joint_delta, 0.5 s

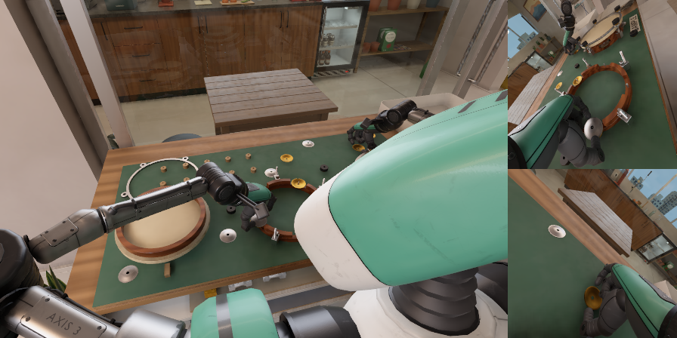R joints 110 55 -93 75 82 -52 16, 731 -328 6, 0 1 -100, 99 14 0, 29, tips 16 17 107, 16 77 108, 6 43 74, -10 40 66, -22 39 60. L joints -40 119 59 129 93 -42 11, 485 94 28, -1 -1 -100, -57 82 0, 22, tips 17 -21 107, 17 -72 108, 6 -45 63, -10 -43 56, -22 -41 51. Torso joints 114. Base. Camera 53 202 569, 75 -17 -64, -23 -97 -1

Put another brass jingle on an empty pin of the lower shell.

R498501499501499501501490t501507499i501492500m500500499r500500500l500500500 L531498513504521474524509t499507501i499492501m500501506r500500505l501502505 B500500500
